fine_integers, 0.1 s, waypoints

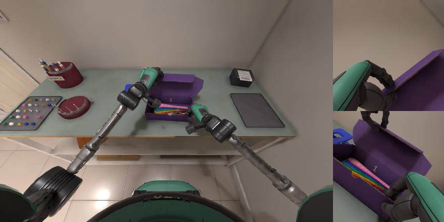R 452 -113 835, 32 22 -92, 93 12 35, 0, tips 15 38 124, 23 53 126, 6 50 124, -10 43 56, -22 41 51. L 599 36 956, 69 -33 -64, -58 27 -77, 16, tips 17 -35 123, 24 -64 127, 7 -68 129, -10 -43 56, -22 -42 51. Base. Head 0 46. Camera 126 0 1304, 61 0 -79, 0 -100 0
45239,-11339,83541,19350,22749,5801,0,1530,3821,12410,2312,5325,12641,628,5041,12405,-974,4308,5564,-2195,4145,5071,59916,3595,95608,-13488,21036,-9871,1556,1730,-3525,12289,2405,-6378,12661,738,-6784,12868,-984,-4343,5567,-2219,-4214,5100,0,0,0,8,8024

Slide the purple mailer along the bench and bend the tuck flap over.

45259,-11360,83533,19304,22761,5816,0,1168,5145,11908,2023,3889,12028,530,4729,12192,-984,4331,5549,-2162,4146,5069,59490,3596,94535,-13600,21157,-9723,2817,1530,-2425,12389,2322,-6710,12560,669,-6966,12558,-984,-4143,6167,-2119,-4014,5600,5,55,-1,70,7851
